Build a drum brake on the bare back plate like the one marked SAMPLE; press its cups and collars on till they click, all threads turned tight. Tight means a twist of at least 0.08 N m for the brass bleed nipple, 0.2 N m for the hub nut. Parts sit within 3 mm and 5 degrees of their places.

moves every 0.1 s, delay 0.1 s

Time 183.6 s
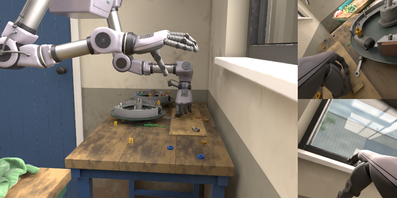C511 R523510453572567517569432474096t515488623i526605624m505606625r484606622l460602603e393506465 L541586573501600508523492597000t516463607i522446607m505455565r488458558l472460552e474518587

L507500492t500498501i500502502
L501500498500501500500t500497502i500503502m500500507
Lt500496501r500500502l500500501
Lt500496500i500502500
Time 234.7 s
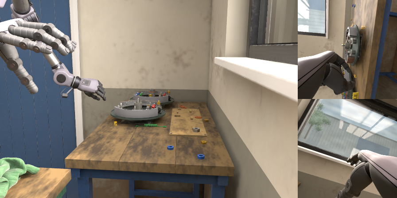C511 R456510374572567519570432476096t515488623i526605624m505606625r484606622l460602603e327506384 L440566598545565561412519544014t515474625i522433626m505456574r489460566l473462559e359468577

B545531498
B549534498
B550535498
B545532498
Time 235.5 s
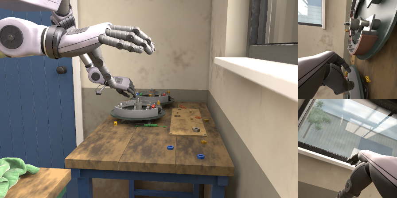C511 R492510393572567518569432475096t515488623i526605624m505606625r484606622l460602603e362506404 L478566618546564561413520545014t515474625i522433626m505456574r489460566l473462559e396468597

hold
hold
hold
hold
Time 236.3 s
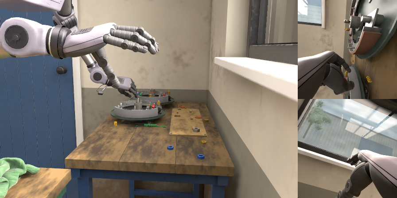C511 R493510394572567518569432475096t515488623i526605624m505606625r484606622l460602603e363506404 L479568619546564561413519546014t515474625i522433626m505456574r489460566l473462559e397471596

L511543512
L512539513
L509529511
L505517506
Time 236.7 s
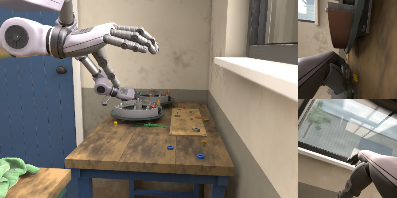C511 R493510394572567518569432475096t515488623i526605624m505606625r484606622l460602603e363506405 L484583624547564561413520545014t515474625i522433626m505456574r489460566l473462559e405488588

L502507503
hold
hold
Lt503502500
Lt503499500i500504499
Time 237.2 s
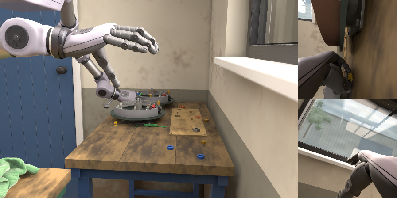C511 R493510394572567518569432475096t515488623i526605624m505606625r484606622l460602603e363506404 L485585624546564561413519545013t513473624i522433626m505456574r489460566l473462559e406489587

Lt502496500i499507499
hold
Lt502496500
Lt502496500i500504500
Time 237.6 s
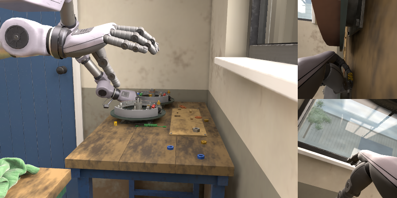C511 R493510394572567518569432475096t515488623i526605624m505606625r484606622l460602603e363506404 L485585624546564561413520545007t513469624i522439625m505456574r489460566l473462559e406489587

Lt502496500i500504500
Lt502496500i500505500
Lt501498500i499506500
Lt501497499i500504498
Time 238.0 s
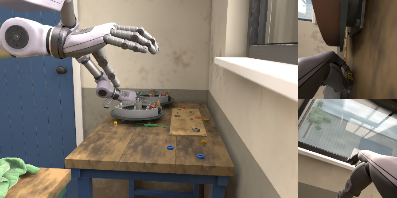C511 R493510394572567518569432475096t515488623i526605624m505606625r484606622l460602603e363506404 L485585624547564561413520545004t514467624i521441627m505456574r489460566l473462559e406489587

Lt501494498i499506497m500500497r500500497l500500498
L498501500
L495498498t501494499i499508498m500500497r500500497l500500497
L491496495m500500497r500500497
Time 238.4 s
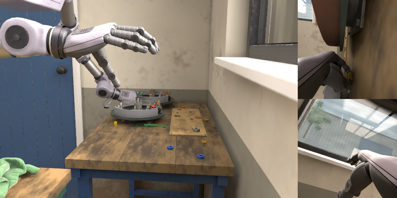C511 R493510394572567518569432475096t515488623i526605624m505606625r484606622l460602603e363506404 L484585624546564561413520545002t514466624i521441626m505456571r489460563l473462557e406489587

L486495493501498500500t501495499i499507498m500500497l500500498
L483495493501496500500t501495499i499505498r500499498l500499498
L479497493500491500500
L477498494500486500500
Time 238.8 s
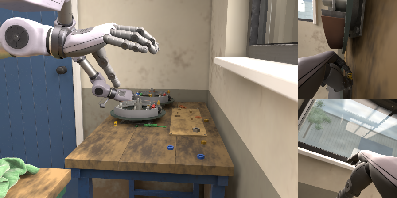C511 R493510394572567518569432475096t515488623i526605624m505606625r484606622l460602603e363506404 L477583621542564564410519539003t514467624i521442626m505456568r489459560l473461555e399486587

L477501496500481500500
L479504497500479500500
L485505499500483500500
L491505500501488500500
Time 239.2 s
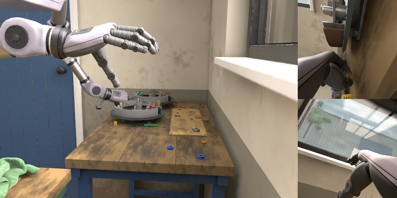C511 R493510394572567518569432475096t515488623i526605624m505606625r484606622l460602603e363506404 L469584620525565572403519517003t514467624i521442626m505456568r488459560l473461554e392488583

L497504501501494499500
L499502500
L500501500500500500500
hold
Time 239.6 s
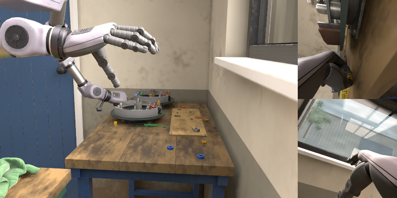C511 R493510394572567518569432475096t515488623i526605624m505606625r484606622l460602603e363506404 L467585621520564574402520509003t514467624i521442625m505456568r488459560l473461554e391491579

Lt501496499i500503499
Lt500499500i500501500
Lt500501500i500499500
hold
Lt500501500i500498500
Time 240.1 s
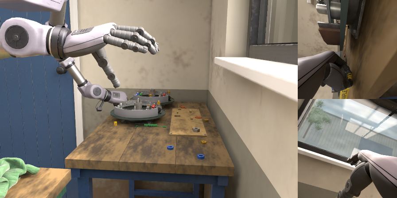C511 R493510394572567518569432475096t515488623i526605624m505606625r484606622l460602603e363506404 L467585621520564574402519509004t514468625i521442625m505456568r488459560l473461554e391491579

Li500498500
L500500500t500503500i500495501
Lt501507500i501491501m500500502r500500502l500501502
Lt502508499i501491500m500500504r500501504l500501503
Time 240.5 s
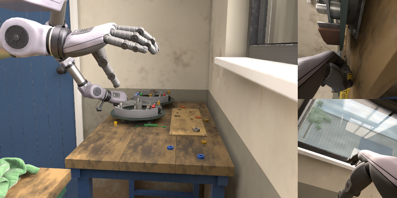C511 R493510394572567518569432475096t515488623i526605624m505606625r484606622l460602603e363506404 L467585621520564574402519509006t513469625i522440625m505456568r488459560l473461554e391491579

Li500496500m500500505r500501504l500501504
Lt502505500r500500503
Lt502504501i500501500m500500502r500500502
Ll500500501
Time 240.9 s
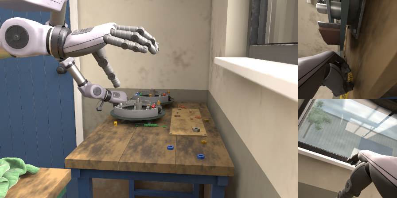C511 R493510394572567518569432475096t515488623i526605624m505606625r484606622l460602603e363506404 L468585621520564574402519510015t514475624i522433626m505456574r489460565l473462559e391491579

Lt503503501i500501500r500500501
L499500499
L499492496498498499500t503502501
L500482493495495497500
L508474495490490493500t500499501
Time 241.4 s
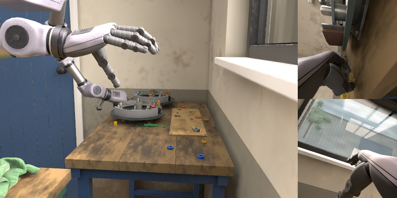C511 R493510394572567518569432475096t515488623i526605624m505606625r484606622l460602603e363506404 L467583620519566573402520507017t516477624i522433626m505456574r489460566l473462559e390490579

L517470501485486489500t499497500
L526466505482483488500t498497500
L531464507481483488500
L534463507482483488500
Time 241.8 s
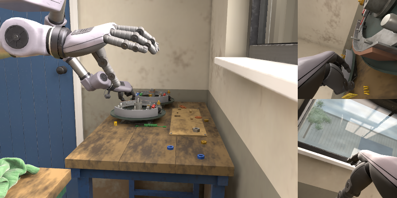C511 R493510394572567518569432475096t515488623i526605624m505606625r484606622l460602603e363506404 L476568620515580558408534478014t515474625i522433626m505456574r489460566l473462559e389481587

L535463508482482487500
L533468508482482488500
L530474508482482488500
L523483507482483488500
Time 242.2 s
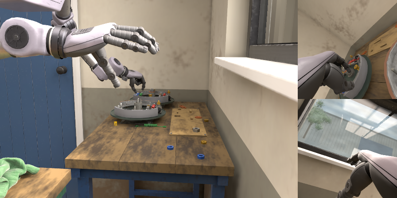C511 R493510394572567518569432475096t515488623i526605624m505606625r484606622l460602603e363506404 L490556622518590539424538447014t515474625i522433626m505456574r489460566l473462559e399472596

L516491505484484489500
L508497503490490493500
hold
hold
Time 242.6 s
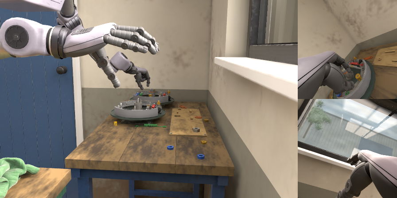C511 R493510394572567518569432475096t515488623i526605624m505606625r484606622l460602603e363506404 L495553623523593527438536430014t515474625i522433626m505456574r489460566l473462559e402470598

L500500500500500500500
L500500500
hold
B499500500
B493498500
B482496500
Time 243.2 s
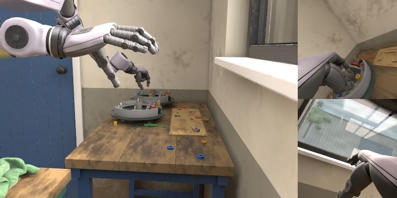C511 R493510394572567518569432475096t515488623i526605624m505606625r484606622l460602603e362506404 L494553623523593527438536430014t515474625i522433626m505456574r489460566l473462559e401470598

B468494501
B456491501
B446489502
B440487502
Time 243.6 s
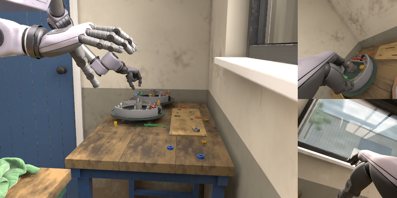C511 R476510393572567518569432475096t515488623i526605624m505606625r484606622l460602603e346506403 L477553622523593528438536430014t515474625i522433626m505456574r489460566l473462559e384470597

B436487502
B436487501
B438487501
B442488502
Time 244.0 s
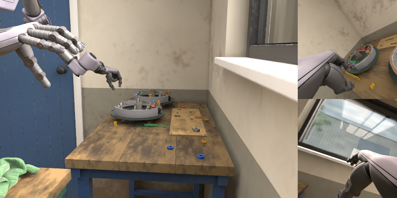C511 R452510391572567519569432476096t515488623i526605624m505606625r484606622l460602603e326506401 L453553620522593528438536430014t515474625i522433626m505456574r489460566l473462559e364470595

B450490502
B461492501
B474495500
B487497500
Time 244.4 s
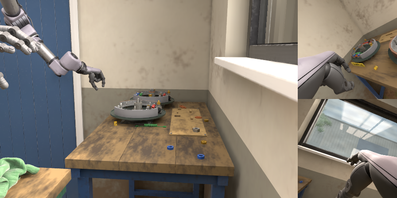C511 R433510389572567519569432476096t515488623i526605624m505606625r484606622l460602603e304506398 L432553618522593528438536430014t515474625i522433626m505456574r489460566l473462559e341470593

hold
hold
hold
hold
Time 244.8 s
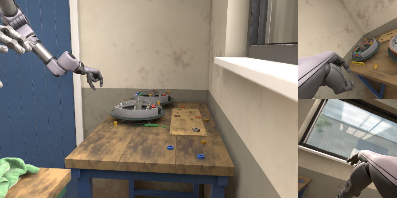C511 R431510389572567519569432476096t515488623i526605624m505606625r484606622l460602603e301506398 L431553618522593528438536430014t515474625i522433626m505456574r489460566l473462559e338470592

hold
hold
L506503502492493495500
L513508504484485490500
